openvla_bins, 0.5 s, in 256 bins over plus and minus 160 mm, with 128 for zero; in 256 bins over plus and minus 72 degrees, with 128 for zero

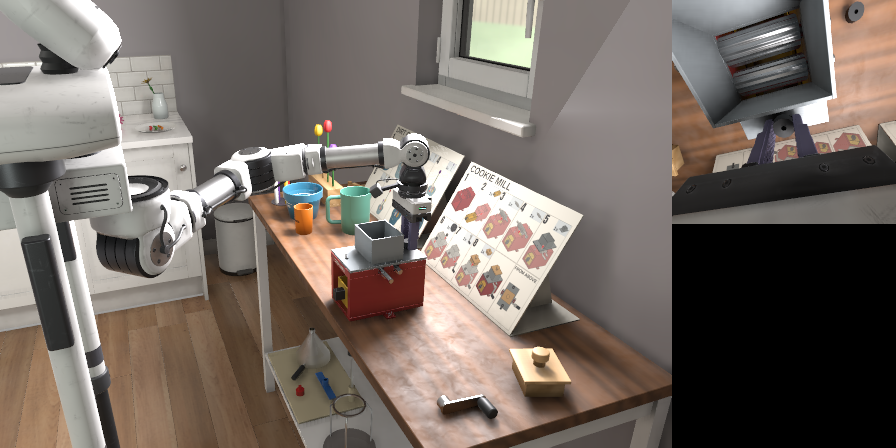R 174 43 1370, 0 92 39, -33 -37 87, 25. Base. Camera 716, -1 -92 -39

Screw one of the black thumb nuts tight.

128 128 128 128 114 122 81 128 128 128
